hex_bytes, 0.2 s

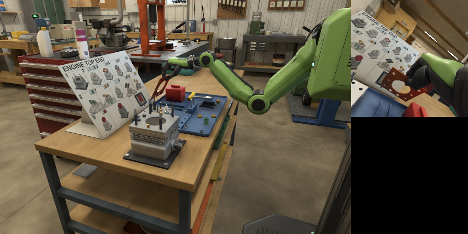R -48 264 1034, -54 81 23, -75 -58 31, 0, tips 16 41 124, 23 52 126, 9 51 125, -10 43 56. Base. Camera 1240, 0 42 91, 100 1 0

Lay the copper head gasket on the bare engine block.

80082775569C7FF809FFF800800800800800800800800800800800800800800800
